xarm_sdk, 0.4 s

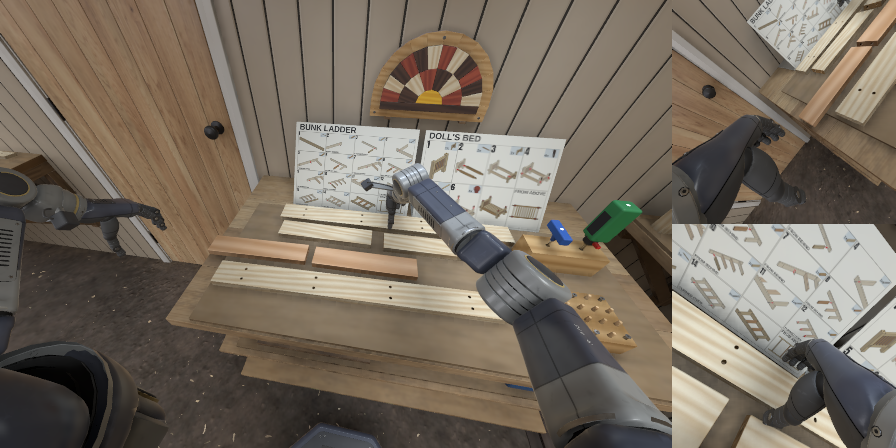R 735 -50 884, -1 0 -100, 100 4 -1, 81, tips 15 -1 124, 21 94 126, 4 95 126, -13 95 122, -27 94 107. L 435 565 973, 1 0 -100, -95 32 -1, 86, tips 15 4 124, 21 -97 125, 4 -98 126, -13 -98 122, -27 -96 106. Base. Head 10 44. Camera 115 17 1419, 71 13 -69, 18 -98 0
right.set_servo_cartesian([734.9, -50.3, 884.2, -179.4, 0.1, 92.2])
right.set_gripper_position(715)
right.move_thumb(15.3, -1.2, 124.4)
right.move_index(20.9, 94.1, 125.6)
right.move_middle(3.8, 95.0, 125.5)
right.move_ring(-12.7, 94.8, 121.8)
right.move_little(-27.3, 94.2, 107.3)
left.set_servo_cartesian([434.6, 565.4, 973.5, -179.6, 0.2, -108.9])
left.set_gripper_position(763)
left.move_thumb(14.7, 4.0, 124.1)
left.move_index(20.5, -96.8, 125.4)
left.move_middle(4.2, -97.6, 125.8)
left.move_ring(-12.6, -97.9, 122.1)
left.move_little(-27.3, -96.3, 106.4)
base.move(0.0, 0.0, 0.0)
head.move(10.4, 43.7)

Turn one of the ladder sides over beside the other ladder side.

right.set_servo_cartesian([742.3, -53.7, 884.0, -179.8, 0.2, 92.1])
right.set_gripper_position(714)
right.move_thumb(15.4, -2.0, 124.1)
right.move_index(21.0, 94.1, 125.6)
right.move_middle(3.8, 94.8, 125.5)
right.move_ring(-12.7, 94.8, 121.1)
right.move_little(-27.5, 95.9, 107.1)
left.set_servo_cartesian([434.5, 565.1, 973.6, -179.6, 0.2, -108.9])
left.set_gripper_position(767)
left.move_thumb(14.5, 4.9, 124.3)
left.move_middle(4.2, -97.4, 125.8)
left.move_ring(-12.6, -97.7, 122.1)
left.move_little(-27.6, -98.1, 106.1)
base.move(-0.2, 0.0, 0.0)
